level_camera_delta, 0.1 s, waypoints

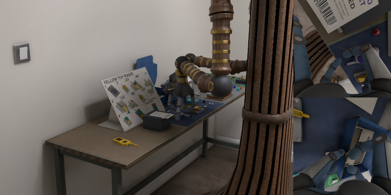R 146 737 2510, -44 89 11, -37 -29 88, 15, tips 0 0 179, 35 0 132, 0 34 132, -34 0 132. L 191 719 2130, 0 100 0, -97 0 23, 15, tips 0 17 163, 145 0 159, 0 -17 163, -146 0 158. Base. Camera 783, 0 28 96, 100 1 0

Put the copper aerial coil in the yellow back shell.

R499492504500501500499t500501499i500500500m500500501r500500500 L500500500500500500501t500500500i502500499m500499500r499500499 B499500500
